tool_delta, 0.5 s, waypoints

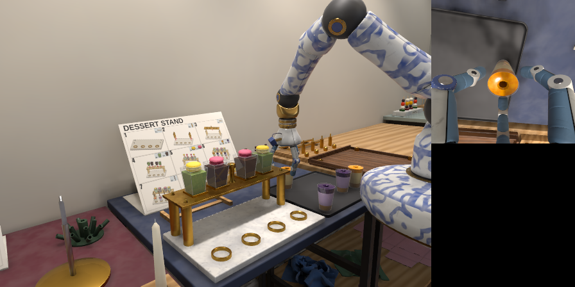R 239 322 986, 0 100 0, -25 0 97, 62, tips 0 -39 146, 34 19 146, -34 19 147. Base. Camera 399, -1 22 98, 100 4 0

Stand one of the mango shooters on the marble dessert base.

R500500500500500499469t500513499i487493498m513493498
